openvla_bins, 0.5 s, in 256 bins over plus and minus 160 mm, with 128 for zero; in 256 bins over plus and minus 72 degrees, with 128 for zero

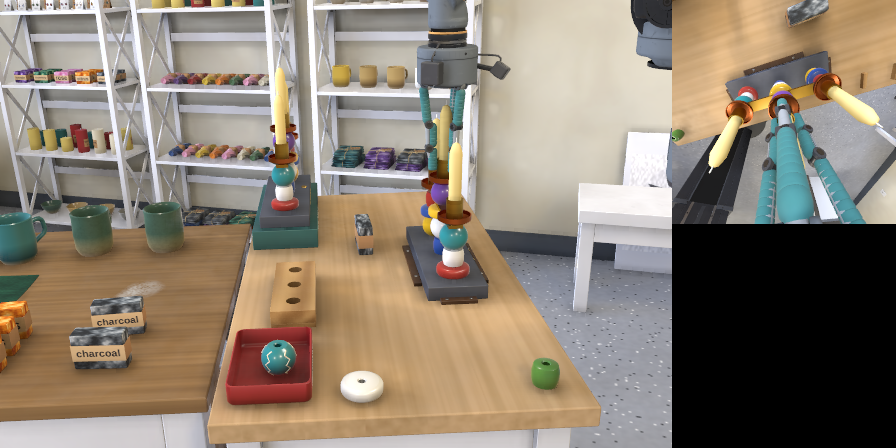R 191 -109 1201, 3 94 35, -47 -29 83, 26. Base. Camera 519, -3 -94 -35

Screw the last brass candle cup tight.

128 128 128 131 225 164 41 128 128 128
